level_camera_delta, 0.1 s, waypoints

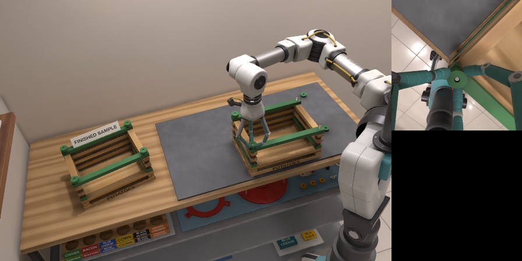R 105 971 989, 0 100 0, 87 1 49, 22, tips 0 -16 198, 16 7 199, -15 10 199. Base. Camera 1144, -7 66 74, 99 11 0

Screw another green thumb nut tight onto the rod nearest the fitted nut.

R502501499500614499501t500525490i461489484m532475483 B500501500
